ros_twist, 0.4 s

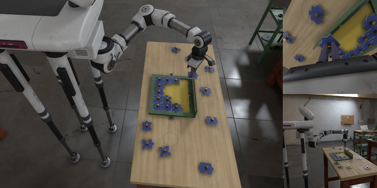R 721 40 126, 0 0 -100, -51 -86 -1, 11. Base. Camera 510 -759 916, -6 62 -78, 100 9 0

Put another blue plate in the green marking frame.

twist: {linear: {x: -0.033, y: -0.173, z: -0.002}, angular: {x: -0.01, y: 0.00, z: 1.66}}
gripper: {position: 0.000}
cmd_vel: {linear: {x: 0.000, y: 0.000}, angular: {z: 0.000}}
